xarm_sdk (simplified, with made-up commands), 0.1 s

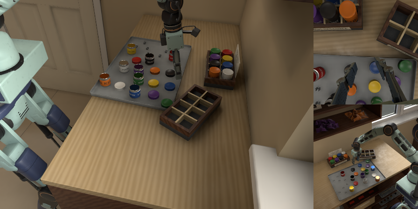R 617 219 76, 17 2 -98, 16 -99 1, 56. Base. Camera 613 -590 637, -7 72 -69, 99 12 3
arm.set_servo_cartesian([617.0, 219.3, 75.9, 179.7, -10.0, 9.5])
arm.set_gripper_position(345)
base.move(0.0, 0.0, 0.0)

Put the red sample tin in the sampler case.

arm.set_servo_cartesian([614.7, 273.9, 80.0, 179.8, -11.6, 12.0])
base.move(0.0, 0.1, 0.0)
